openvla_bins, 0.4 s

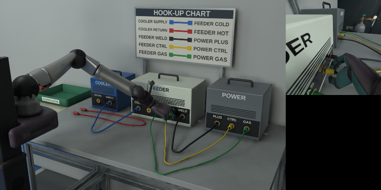R 140 118 1798, 31 60 74, 86 15 -49, 22, tips 13 28 124, 24 64 125, 7 65 125, -10 43 57, -22 41 51. Base. Camera 1547, -2 -95 -31

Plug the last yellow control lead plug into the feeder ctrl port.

128 128 128 128 128 128 57 128 128 128 128 128 128 128 128 128 128 126 132 129 126 133 128 128 128
